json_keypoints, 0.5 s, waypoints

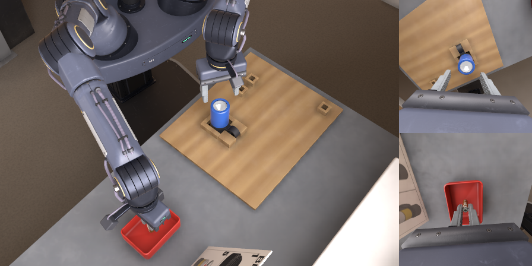R 617 -408 809, 0 0 -100, -99 -15 0, 13. L 493 -81 899, 0 0 -100, -41 -91 0, 70. Base. Camera 1027 -575 1844, -42 34 -84, 64 77 -2
{"right": {"points": [617.1, -407.6, 929.2, 633.3, -405.4, 809.2, 600.8, -410.4, 809.2]}, "left": {"points": [493.6, -80.9, 1019.4, 475.0, -122.3, 899.5, 512.0, -40.2, 899.2]}, "base": [0.0, 0.0, 0.000]}

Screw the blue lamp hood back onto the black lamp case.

{"right": {"points": [616.9, -407.4, 924.0, 630.8, -405.6, 804.0, 603.1, -409.9, 804.0]}, "left": {"points": [454.9, -52.4, 1043.5, 447.9, -97.1, 923.6, 462.3, -8.3, 923.4]}, "base": [0.1, 0.0, 0.000]}
